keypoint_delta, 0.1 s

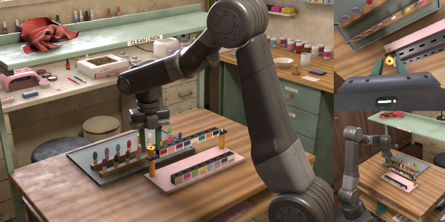R -65 589 1116, 0 100 0, 96 0 28, 34. Base. Camera 706, -1 39 92, 100 3 0

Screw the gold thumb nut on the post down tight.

R500500500513500478487500522 B500500500
